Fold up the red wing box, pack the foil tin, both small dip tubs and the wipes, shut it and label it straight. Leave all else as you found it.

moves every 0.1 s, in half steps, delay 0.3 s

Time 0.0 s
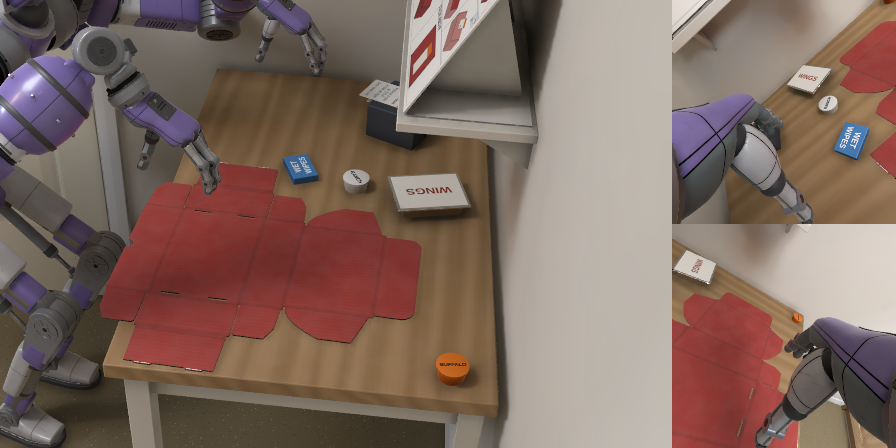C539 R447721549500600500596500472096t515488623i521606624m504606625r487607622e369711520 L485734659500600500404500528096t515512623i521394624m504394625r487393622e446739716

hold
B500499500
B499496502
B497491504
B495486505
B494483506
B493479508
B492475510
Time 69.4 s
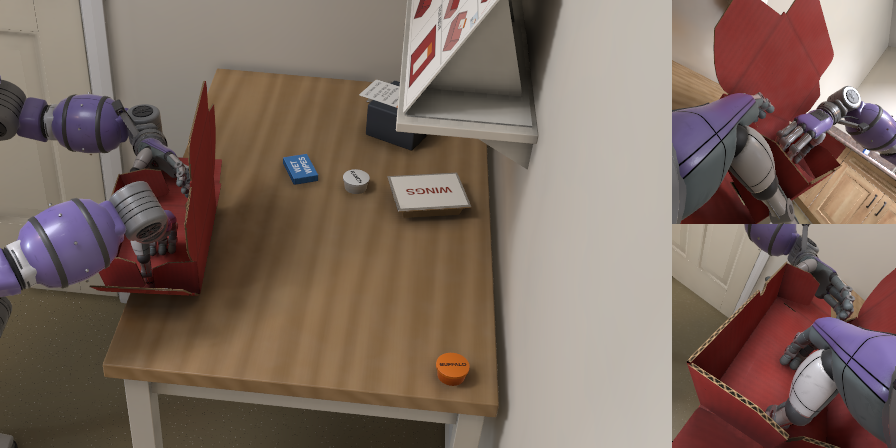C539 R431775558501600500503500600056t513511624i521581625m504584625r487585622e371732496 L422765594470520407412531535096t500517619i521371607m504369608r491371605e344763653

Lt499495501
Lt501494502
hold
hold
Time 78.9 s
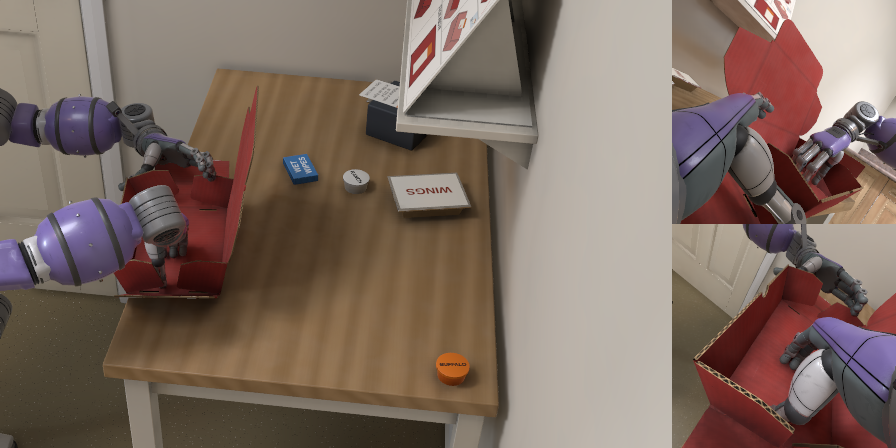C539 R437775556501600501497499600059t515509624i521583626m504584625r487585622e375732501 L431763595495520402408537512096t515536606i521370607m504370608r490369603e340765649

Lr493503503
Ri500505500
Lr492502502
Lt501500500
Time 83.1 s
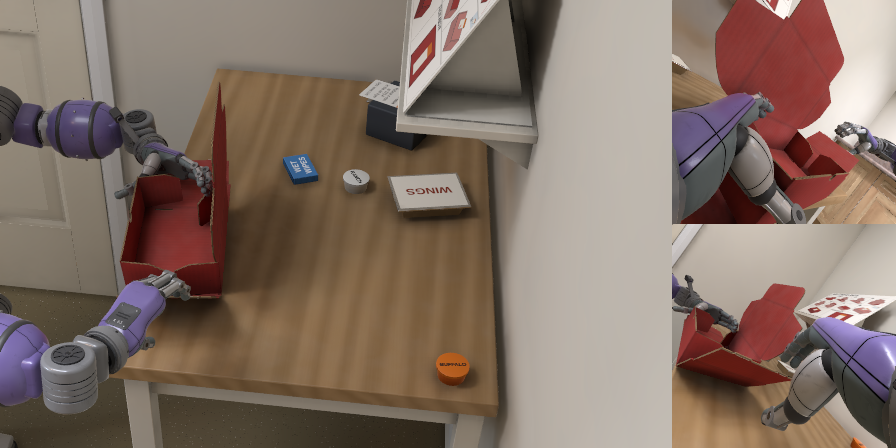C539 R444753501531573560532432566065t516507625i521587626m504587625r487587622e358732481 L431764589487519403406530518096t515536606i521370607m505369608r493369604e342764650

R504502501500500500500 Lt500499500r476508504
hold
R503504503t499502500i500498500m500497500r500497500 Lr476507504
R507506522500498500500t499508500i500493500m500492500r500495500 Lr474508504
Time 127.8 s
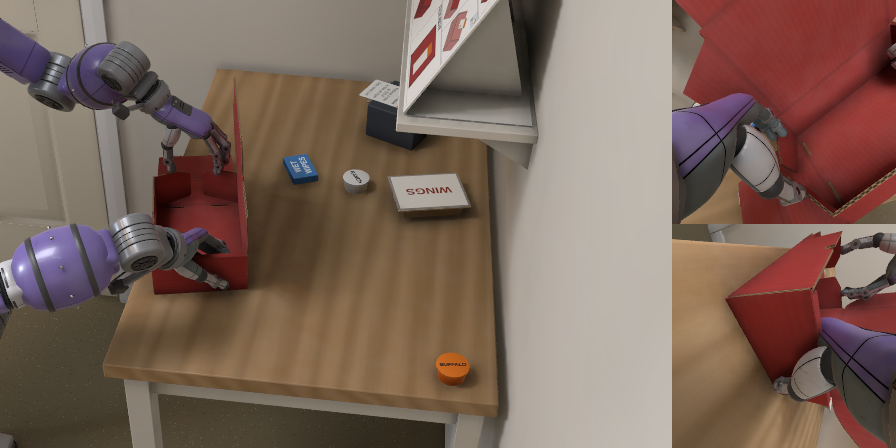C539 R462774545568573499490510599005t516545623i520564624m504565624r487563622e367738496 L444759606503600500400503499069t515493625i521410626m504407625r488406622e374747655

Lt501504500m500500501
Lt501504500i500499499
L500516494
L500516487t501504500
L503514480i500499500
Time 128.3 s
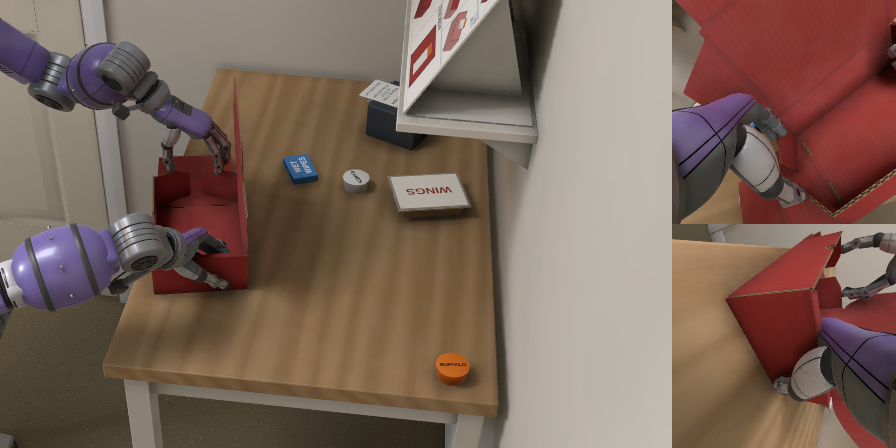C539 R462774545568573499490510599005t516545623i520564624m504565624r487563622e367738496 L444759606503600500400503499071t514494625i521409626m504407625r488406622e374747655

L505514476
L504514472
L502514471
L504514472
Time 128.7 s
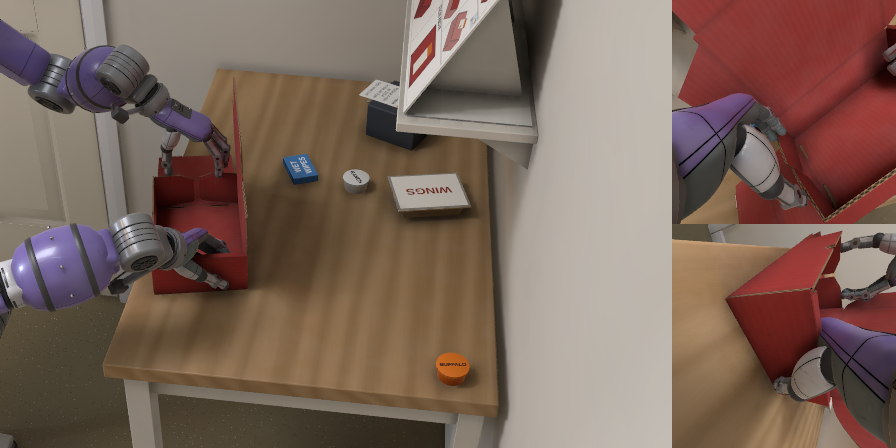C539 R462774545568573499490510599005t516545623i520564624m504565624r487563622e367738496 L445760603504600500400504498074t514498625i521407625m504410624r488406622e375748654

L504514472
R501520498501496496500 L503514475
R503514499499496504500 L503512482t501499500i500501500
R503508499498498506500 L502506488t502496500i500502500m500502501
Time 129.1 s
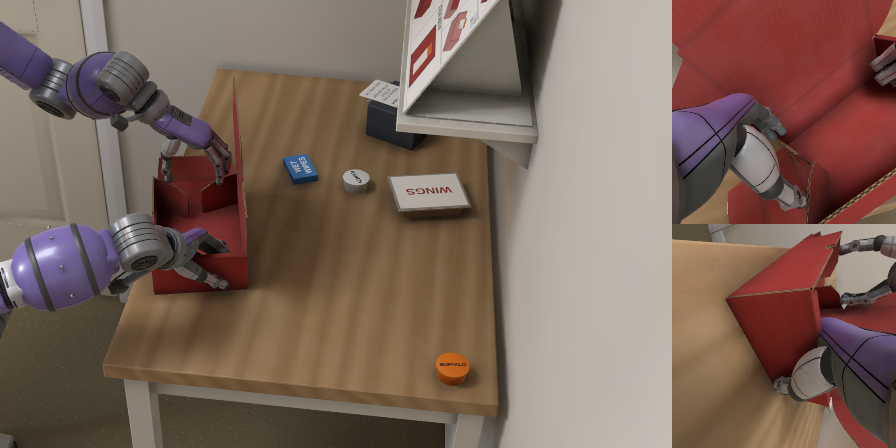C539 R462774545568573499490510599005t516545623i520564624m504565624r487563622e367738496 L446760598504600501400504499076t514499625i521407625m504408624r488406622e377748649

R503504499500498506500 L500498496t502495500i500503500
R504500500500500506500 L497486501t501498500i500501500
R502500501498500506500 L499474504t501501500
L499472508t500506500i500498500m500499500
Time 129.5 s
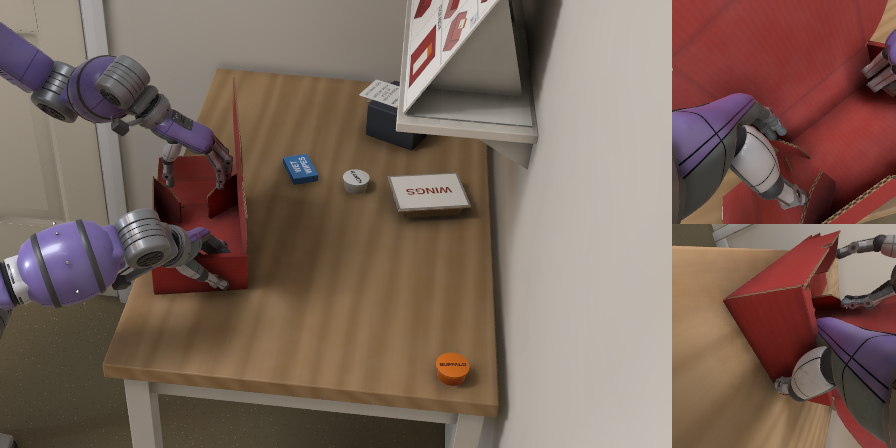C539 R462774545564577498489511599005t515545623i520565624m504565624r487563622e369737497 L446759595503600501400503498073t514496625i521409625m503406625r488406622e378747646

L499478508i500497500
L498486506
Li500499500
hold
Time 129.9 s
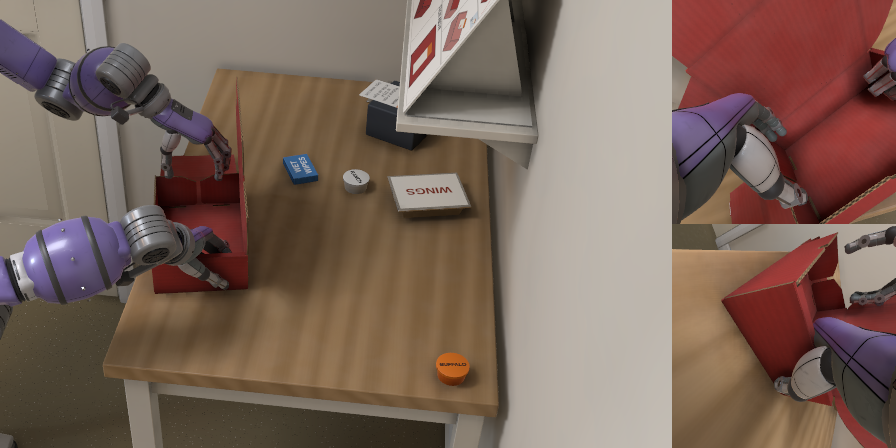C539 R463774545561579498488512599005t515545623i520565624m504565624r487563622e371735498 L446754596502600500400502499075t515497625i521408625m504408625r488406622e380746646

hold
hold
hold
R498500499
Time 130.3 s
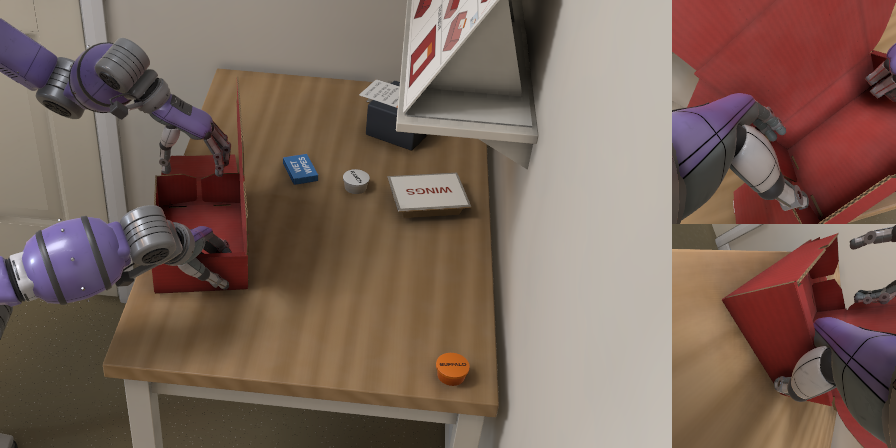C539 R463774545561579498488512599005t515546623i520565624m504565624r487563622e370735498 L445753596502600500400502499078t515500625i521407625m504407625r488406622e381745646

L498500499
hold
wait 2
R501500503504500501500t501508497i500495499m500498500r500499500 Lt500507500i500493500m500493500r500493500
R500500504507498503500t499500500i500499500m500499500r500499500 Lt501511499i500492500m500489500r500491500
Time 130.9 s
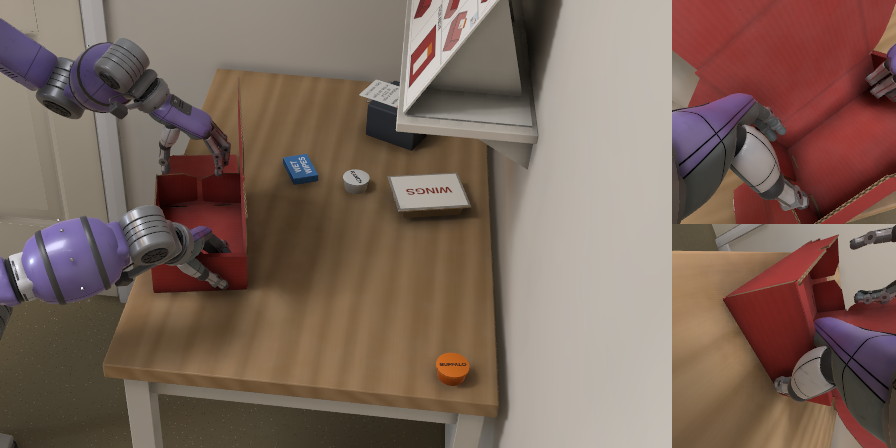C539 R462774545561579498488512599005t516546623i520566624m504565624r487563622e370735497 L445753596502600500400502499078t515500625i521407625m504407625r488406622e381745646

R500500504507496503500t500499500i500501500m500501500r500501500 Lr500491500
R500498504507496503500t500499500i500502500m500502500r500502500 Li500496499
R500498504507496503500t500499500i500503500m500503500r500503500
R499498504506496502500t500498499i500503500m500503500r500503500 L499500504499502497500
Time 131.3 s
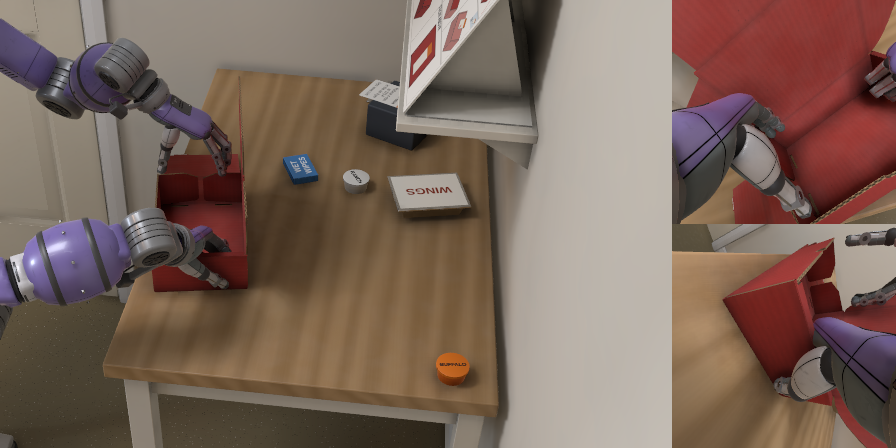C539 R462774545560580501487508599007t515544623i520566625m504565624r487564622e370736498 L445753596501600500400501499095t515508624i521399625m504398625r488398622e381745646

R499498504504498501500t500485500i500509500m500509500r500508500 L482500519496506488500
R499496502503500503500t500472500i500514501m500514501r500511500 L463500535493510478500e448522570
R491474501501502509500t500477501 L451500546492514471500
R480450501500504517500t500488500i501505500m500505500 L447498549490516469500
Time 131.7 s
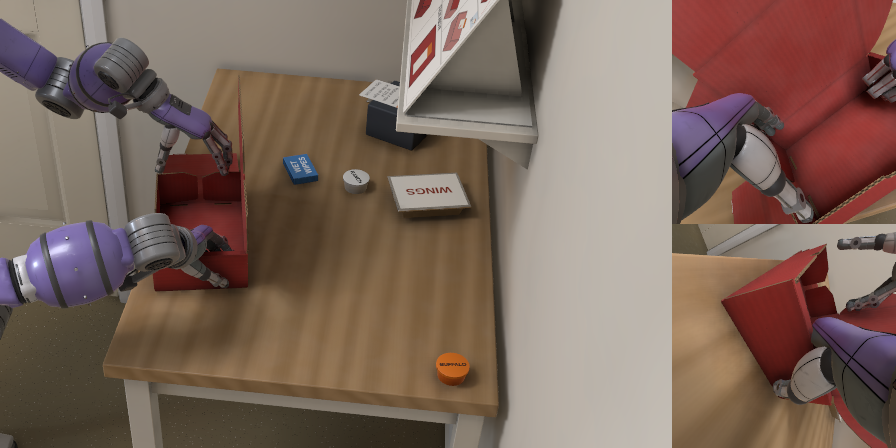C539 R462773546559581507484503599014t515541623i520570625m504569624r487567622e371735499 L445753597503600500400503500096t515510624i521396625m504396625r488395622e380745647

R476432502500506522500t500498500i501499500m500499500 L447500549490516469500
R474430505499506525500i500497500m500497500e520460486 L448504547490516470500
R478442524498506529500i500496500m500496500 L451512544490516470500
R484462547499506532500i500496500 L455522541490516469500
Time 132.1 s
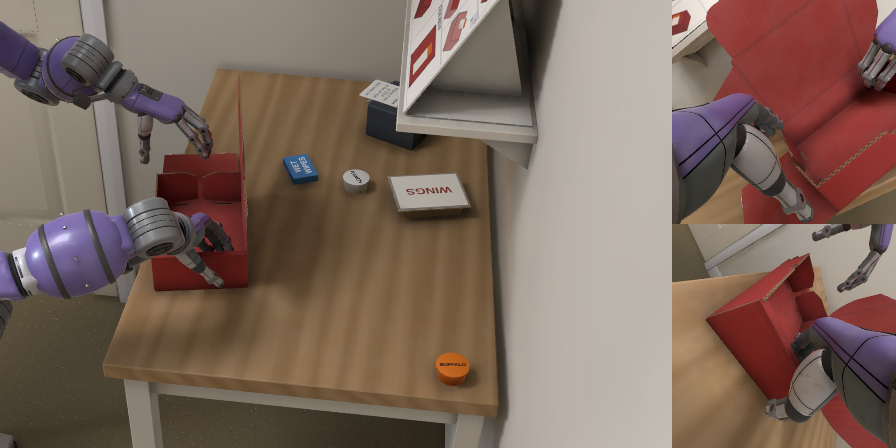C539 R459766547551586506486501599050t515517624i521582625m504581625r487577622e372733497 L435753606525596492404526509096t515510624i521396625m504396625r488395622e365750664

R492488566498506533500 L458534538490516469500
R498514568498504529500 L459542534490516470500
R502546550497502518500 L460552532488516470500
R508566524500502506500 L461556530490516469500
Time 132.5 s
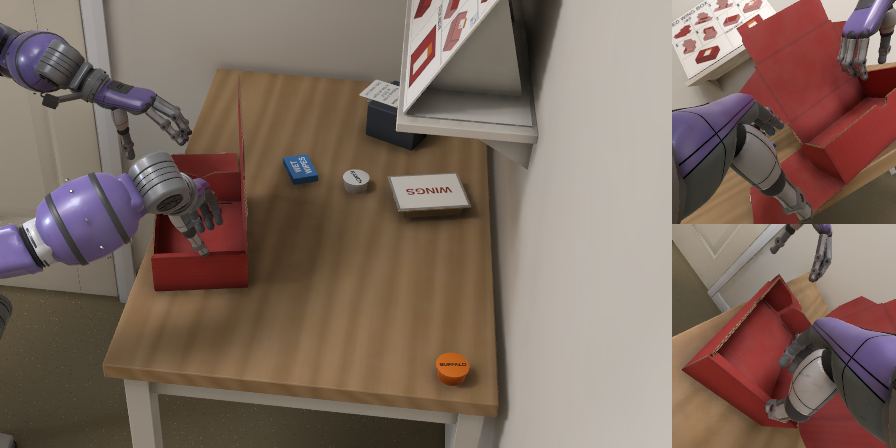C539 R454755554532595503490500600046t515517624i521577625m504577625r487577622e378726499 L425755615545587481414548518096t515510624i521396625m504396625r488395622e339747683

R509570510 L459560529490516469500
R506562507 L461562530490516469500
R503548503 L463560531490516470500
R502536501 L463560529490516470500
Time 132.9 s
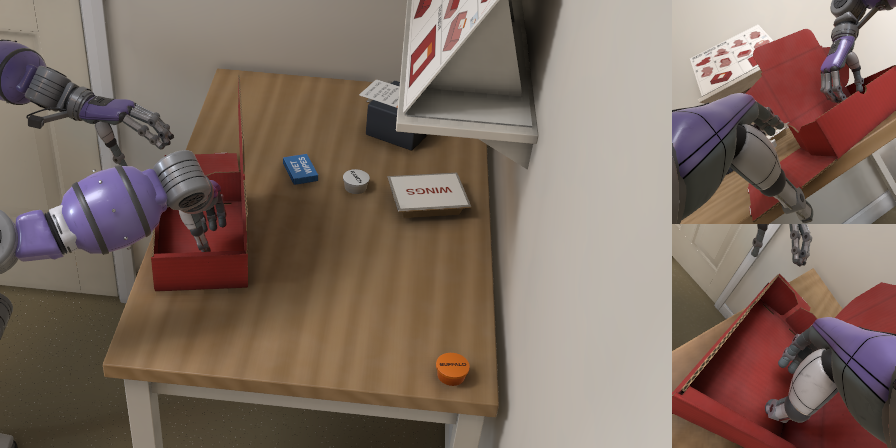C539 R455766563520598501492500600045t515517624i521577625m504577625r487578622e384726509 L417766622561573468431568524096t515510624i521396625m504396625r488395622e312743686

R500530500 L463564529490516469500
R501528498 L471566525490514470500
R501530496 L493568519493510480500
Ri500503501 L513570511495506490500
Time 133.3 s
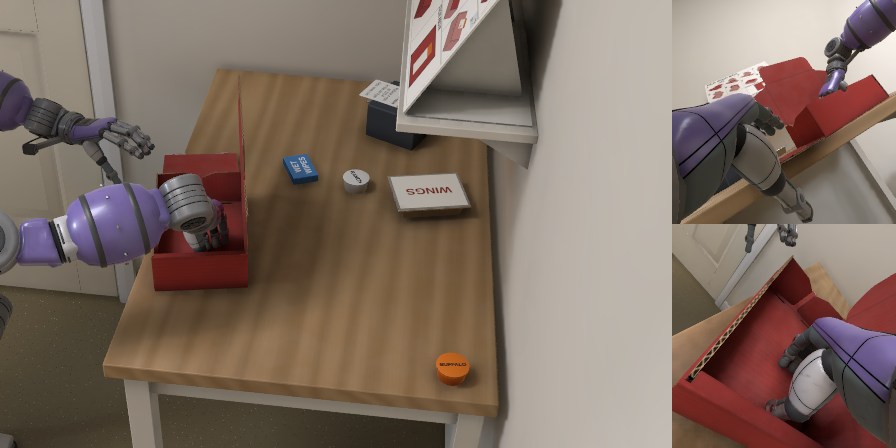C539 R455775564521598502492499600045t515517624i521576625m504577625r487578622e383729513 L409778628572554456452584525096t515510624i521396625m504396625r488395622e297748672

L522560504
Rt500501501i501504501 L521546501
L515528501
Ri501505501
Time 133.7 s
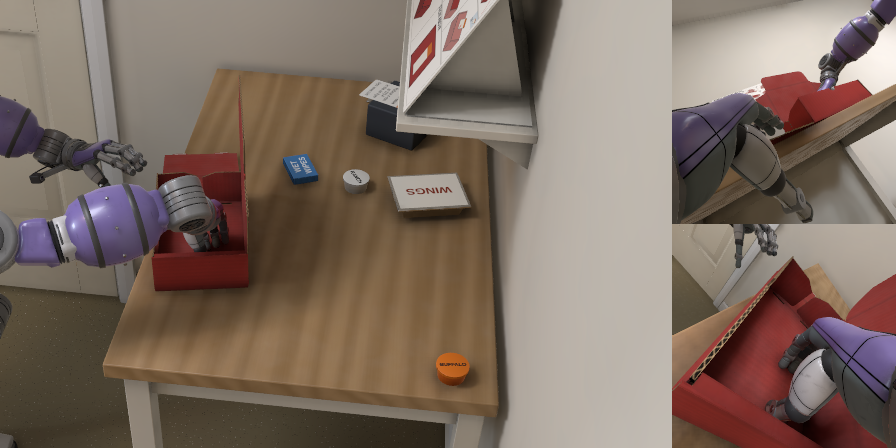C539 R455775564521598503492498600045t515516624i521574625m504577625r487578622e383729513 L407793632575542449466591524096t515510624i521396625m504396625r488395622e302756665

hold
Rt499500500
Ri501505501
Ri501506501
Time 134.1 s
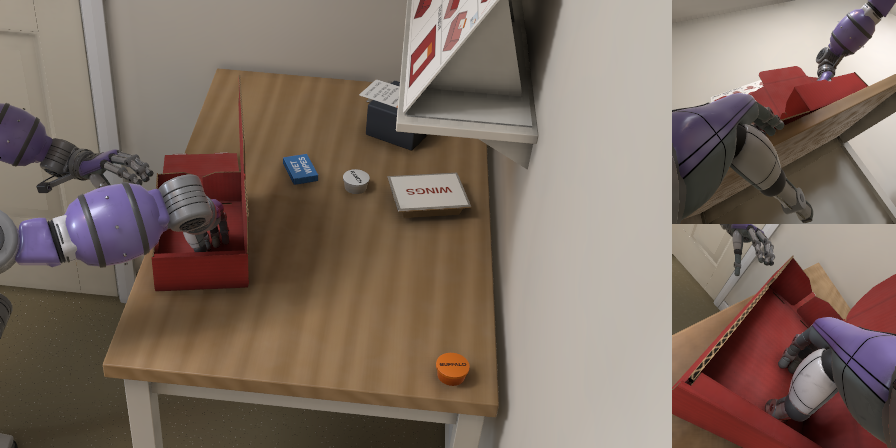C539 R455775564521598503492499600044t516517624i521575625m504577625r487578622e383729513 L409797632575542449465591524096t515510624i521396625m504396625r488395622e308758663

Ri501506502 L504502500
L506502500
Ri501507502
hold
Rt498500500i500508501
hold
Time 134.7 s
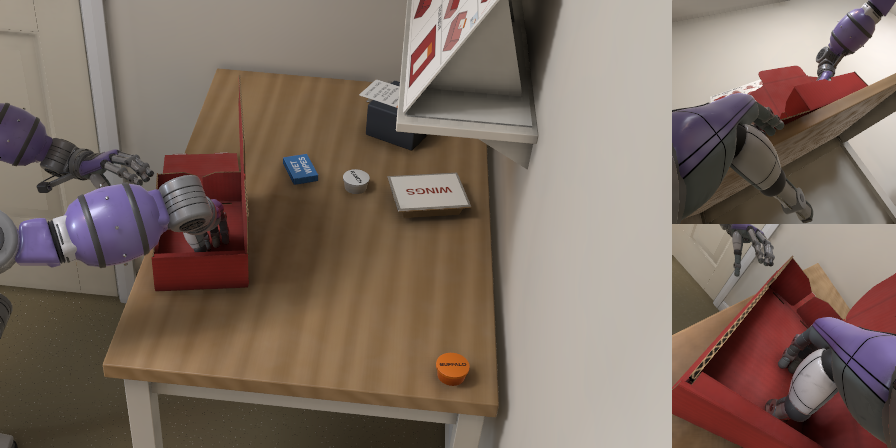C539 R455775564521598503492498600044t515517624i521575625m504577625r487578622e383729513 L409797632575542449465591524096t515510624i521396625m504396625r488395622e308758663

Ri500509501 L516502504t500497501i500509501m500506500r500505500
Ri501509501 L538504508t500491501i500514501m500511500r500510500
Rt499499501 L552500509500502500500t500487501i500513500m500512500r500511500
Ri501510501 L551492511t499489500i500511500m500512500r500511500
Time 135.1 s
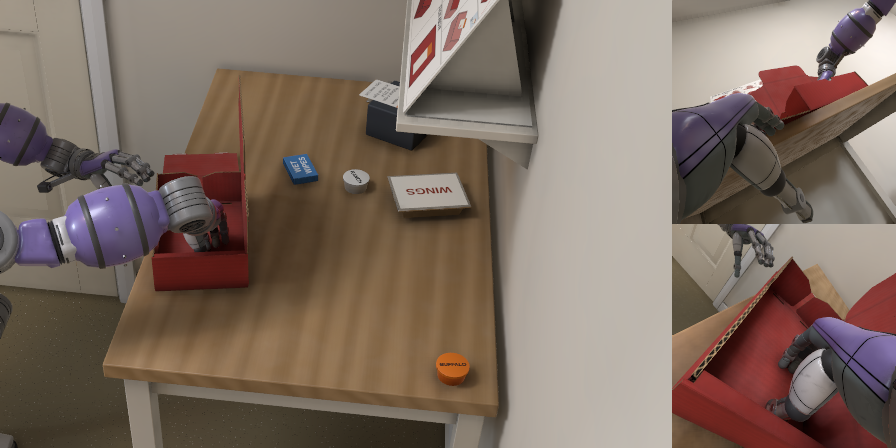C539 R455775564521598504492498600044t515517624i521575625m504577625r487578622e383729513 L410797632575542449465591524096t515510624i521397625m504396625r488395622e308758663

L539474510501504503500t499491499i500512500m500512500r500511500
Rt499498500 L519454505502508505500t500490499i500511500m500512500r500511500
Ri501510501 L508442501502508505500t500489500i500505500m500505500r500511500
L506434496503508503500t500496500i500503500m500505500r500505500
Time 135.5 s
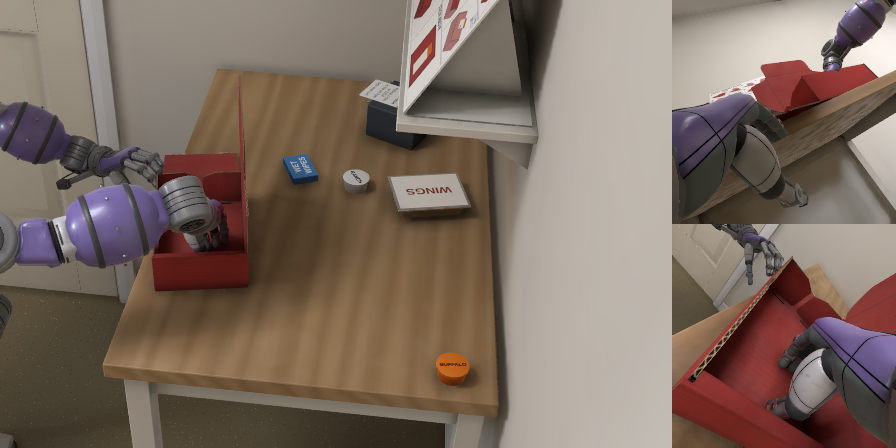C539 R455775564521598503492498600043t515518625i521575625m504577625r487578622e383729513 L419796634574542448466591524068t515496625i521414625m504412625r488410622e316759664

Rt499497500i501511501 L507434488503506503500t500496500i500501500r500503500e486476531
L508432479503504503500t500501500m501500500
L512434473503506503500t500493500i500504500m500501500
L517436466504514506500t501485498i500509499m500503499
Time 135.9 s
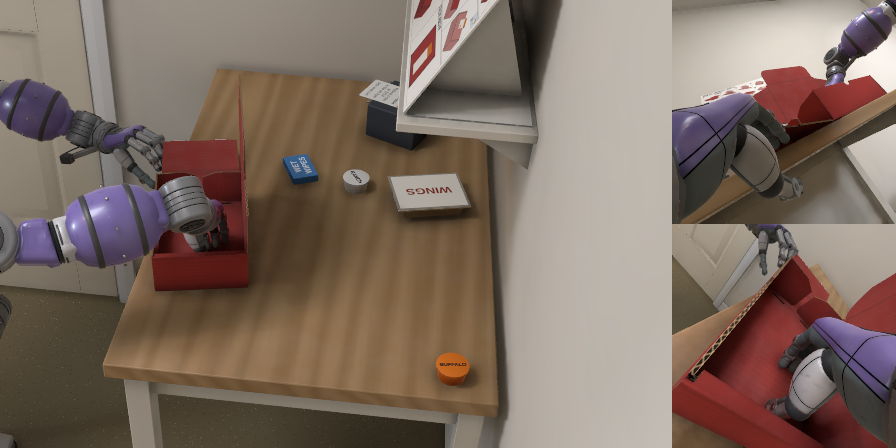C539 R455775564521598503492498600044t515518625i521576625m504577625r487578622e383729513 L421782634570546445464589529049t515487624i521423625m504423625r488421622e315754673

Ri501512500 L522444465504522506500t501481497i500510498m500504499
Rt498496500 L524452464505530504500t500504500i500496500m500496500
L529456457507534505500m500494501
Ri501512501 L532462450508530507500m499493502
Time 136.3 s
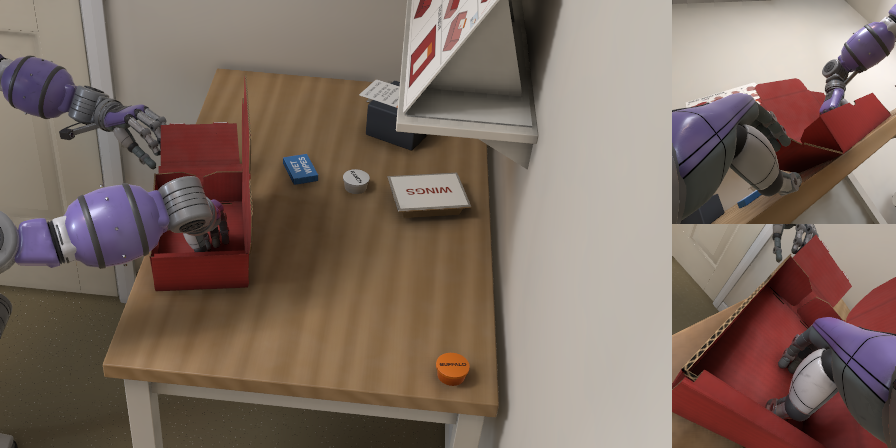C539 R455775564521598504492498600044t515518624i521575625m504577625r487578622e383729513 L423768627563550441464587534032t515476623i521430625m504427624r488422622e316748681

L536470443508524507500i500495501m500498501
L539478436510520508500m500501500
L539486438516518508500i500496500
Rt500496501 L535494451522516510500
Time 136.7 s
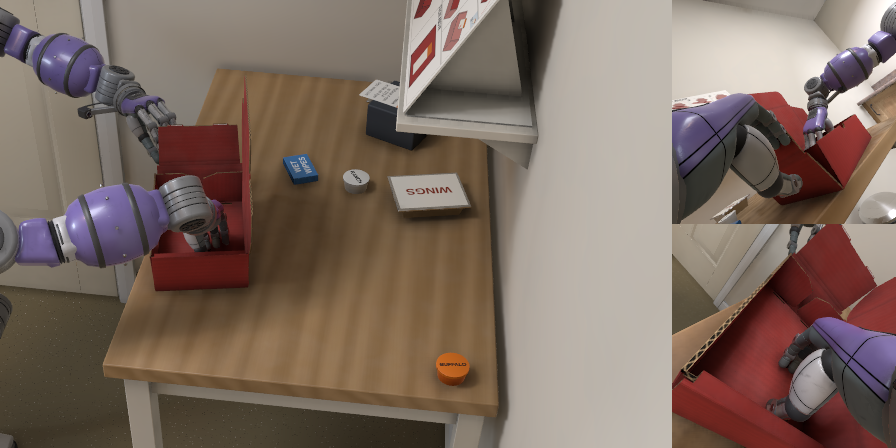C539 R455775564521598503492499600044t515517624i521576625m504577625r487578622e383729513 L428759617547556431469583546044t515483624i521426625m504422626r488422622e333739691

L532500465527514508500i500495500
Ri501513502 L529502475532512506500
L524506481535512505500
L523508485535512503500i500498501
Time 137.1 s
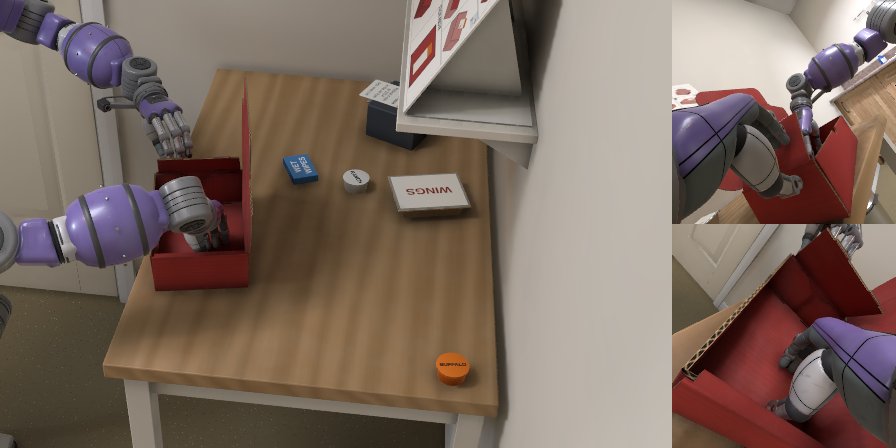C539 R455775564521598503492498600045t514517624i521576625m504577625r487578622e383729513 L435756605533567434471574561044t515483624i521425625m504423625r488422622e352732692

Rt501498500 L523510485534512500500
Rt501499500 L522512487535510498500
L523514490536508494500i500501500
Rt502500499i501514500 L525516490534508489500i500502500
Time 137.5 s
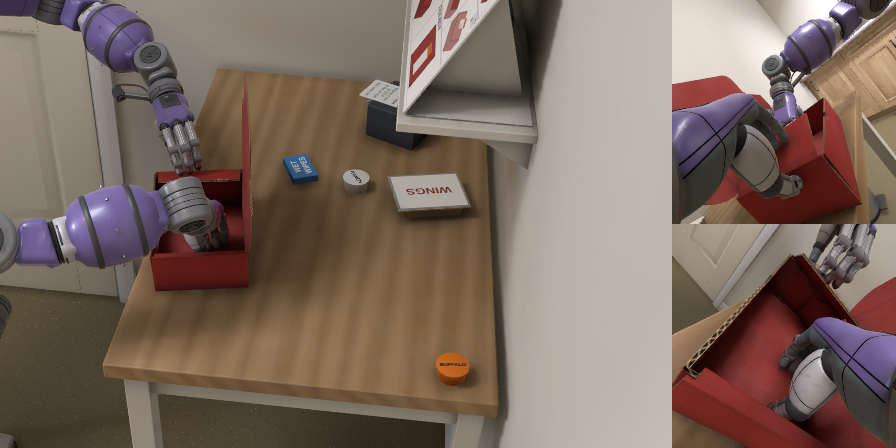C539 R455775564521598504492498600047t514515625i521576626m504577625r487578622e383729513 L439758602526583451476555580047t515483624i521420626m504423625r488422622e367720691

L525520490535506487500i500503500
L524524492533504487500
Rt502501500 L525526497532504484500i500503500
Rt501504500i500502500 L526530499531504480500
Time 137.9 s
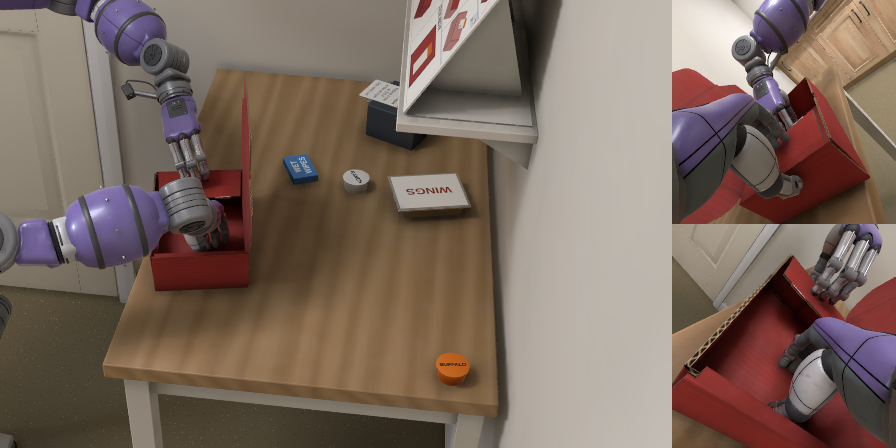C539 R455775563521598504492498600047t514515624i521577625m504577625r487578622e383729513 L444761600529592472485534593047t515484624i521421626m504423625r488422622e376712687

Rt501509500i500496500m500498500 L525532501529504479500i500503499
Rt502514499i500493500m500497500 L524534505525502479500
Rt502515499i500493500 L521528506519500484500
Rt502510499i500495500m500498500 L511516504510500491500i500503500
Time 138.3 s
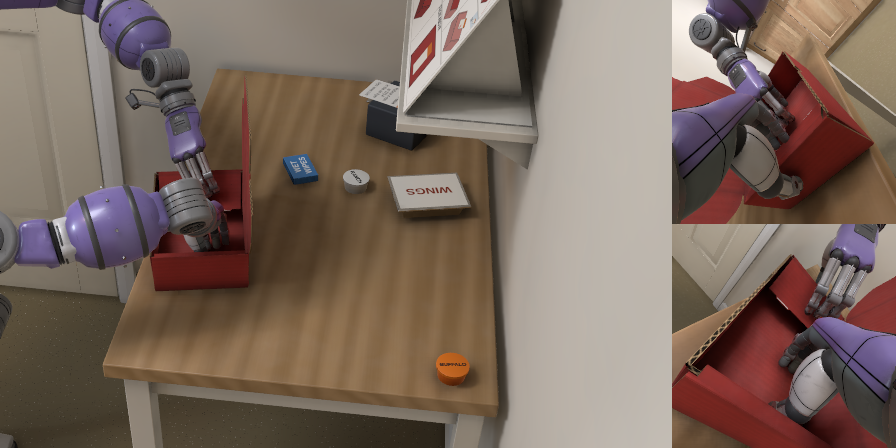C539 R455775563521598504492498600047t514515624i521577625m504577625r487578622e383729513 L449766600540591493490512599047t515484624i521422626m504423625r488422622e383709683

Rt501502500i500498500m499500500
Rt501498500i500500501m500501500 L504504501
Rt501496501i500501501 Li500502500
Rt501495501m500502500 L509506504503500508500t500495500i500500501m500505500r500505500
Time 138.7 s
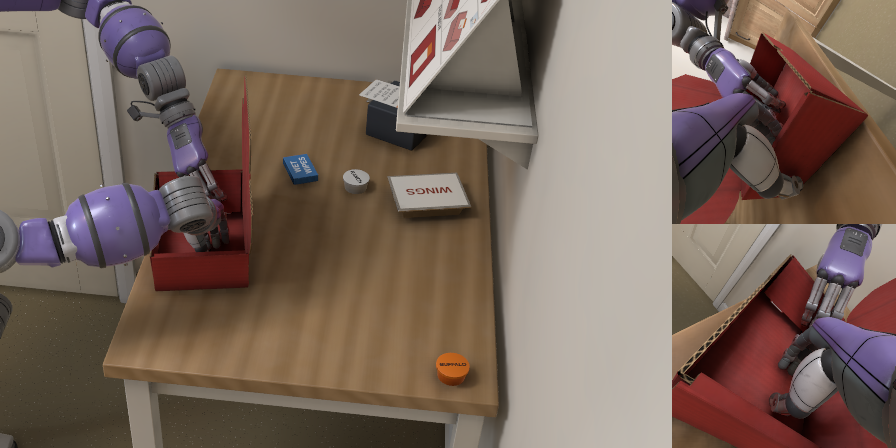C539 R455775564521598504492498600033t514526623i521573624m504574625r487578622e383729513 L452770601549587502492502600046t515484624i521423625m504423625r488422622e385710680

Rt501494501i500502501 L517510506509498521500i500499500
L521514508512498530500m500505500r500506500
Rt501493501 L521514508514498531500t500497501m500501500r500506500
Ri500503501 L518512509514498531500t500497500r500506500
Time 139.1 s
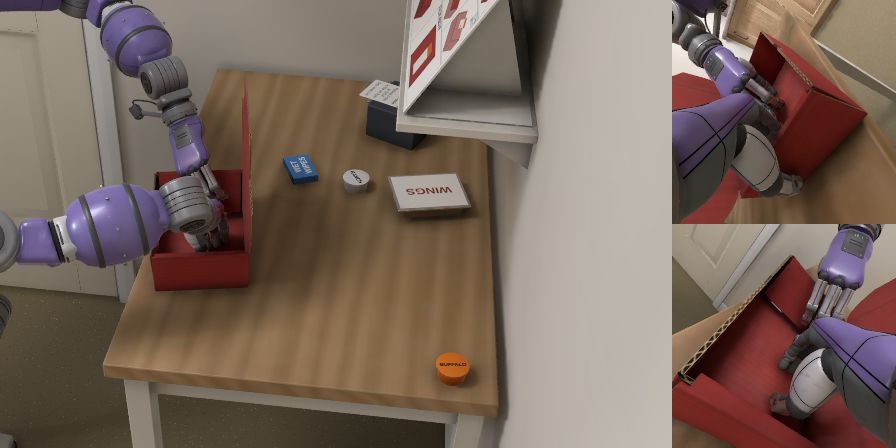C539 R455775565521598504492498600034t514525623i521573624m504576625r487578622e383729513 L453770602545589504492500600042t515481624i521422626m504426625r488425622e385709680

L514510509513498528500t500496500r500506500
L509512510512498526500t500495500r500501500
L507514511512498526500
L506516513509496521500t499496500
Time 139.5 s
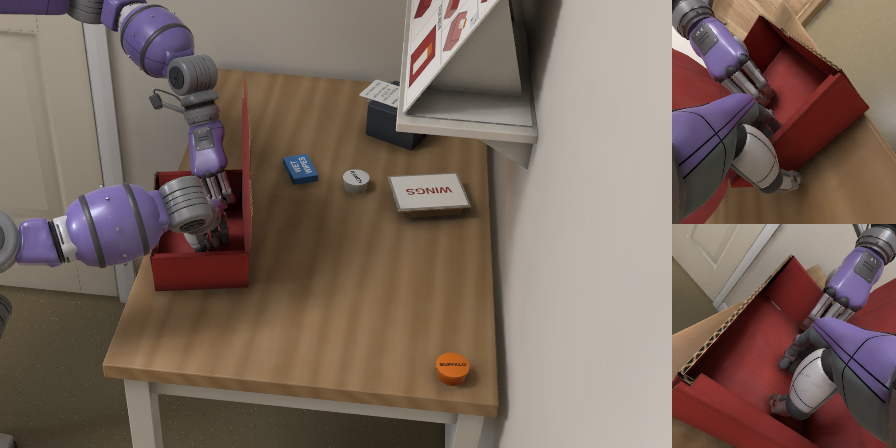C539 R455775564521598504492498600036t514524623i520573624m504576625r487578622e383729513 L455773604523596513492488599037t515477624i521422625m504427625r488432622e392708672

Rt501494501 Lt499496500m500501500
L502516511505498504500t500496500m500501500r500501500
Lt500496500m500501500
Ri501502501 L503514510t500496500m500501500r500501500
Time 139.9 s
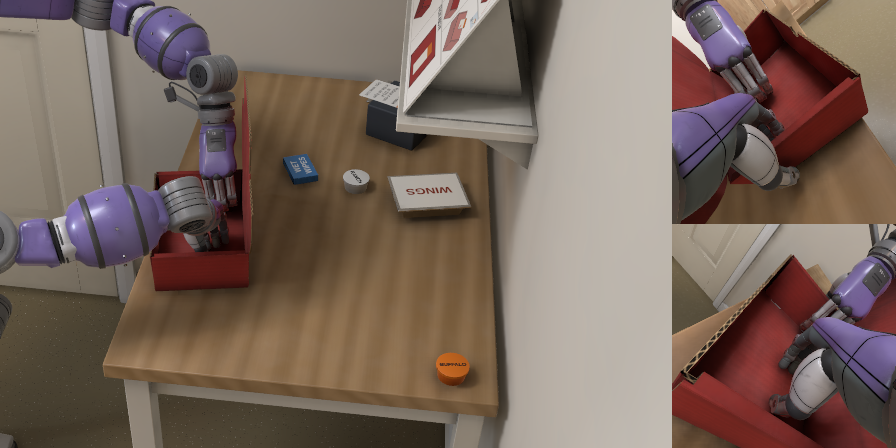C539 R455775564521598504492498600037t514524623i520574624m504576625r487578622e383729513 L455773604509598518493482598033t515472625i521422625m504425625r488430622e396707664

Lt500496500m500501500
L503512510t500496500m500501500r500501500
L501510509t500496500i500500501
Lt500498500m500501500r500501500
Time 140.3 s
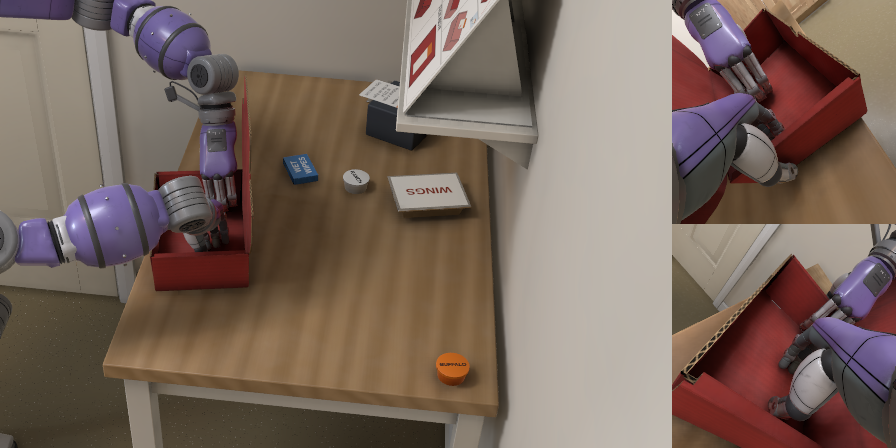C539 R455775564521598503492498600040t514521624i520575624m504576625r487578622e383729513 L455773605508598519493482598029t515467625i521422625m504424625r487428622e396707664

L502510507t501494497i500505499m500503499
Lt501495498i500506499m500504499
Lr500503499
L502508507t500495498
